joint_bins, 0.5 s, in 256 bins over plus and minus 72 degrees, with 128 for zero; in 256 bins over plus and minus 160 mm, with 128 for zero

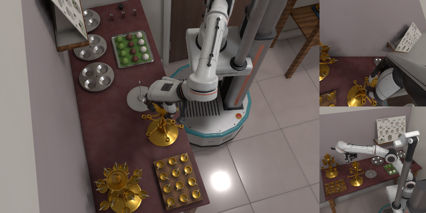R joints -72 30 58 -80 124 60, 377 544 317, 2 2 -100, 84 -55 1, 19, tips 22 38 176, 22 96 178, 9 62 105, -14 57 93, -30 56 84. Torso joints 453. Base. Camera 413 1077 1358, -3 -47 -88, -100 7 0

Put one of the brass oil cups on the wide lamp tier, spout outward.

122 162 94 125 133 136 37 127 130 128 128 126 128 128 128 128 128 128 128 128 128 128 128 128 128 128
